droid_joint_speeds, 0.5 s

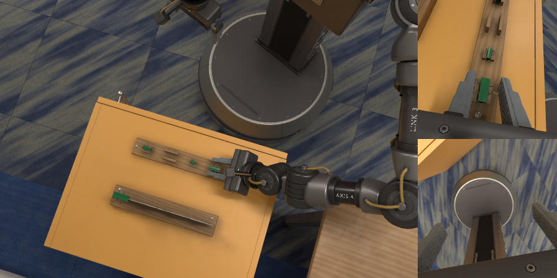R joints 142 -7 -136 144 -21 4 -141, 301 -99 308, 0 0 -100, 0 -100 0, 110. L joints 64 43 -111 99 -8 -6 -118, 504 138 54, 29 -67 -68, -92 -40 0, 30. Torso joints 760. Camera 636 225 1321, -14 -12 -98, -65 76 0

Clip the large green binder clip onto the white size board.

[0.00, 0.00, 0.00, 0.00, 0.00, 0.00, 0.00, 0.00, 0.31, -0.09, 0.06, 0.03, -0.26, 0.03, 0.29, 0.78, 0.000]
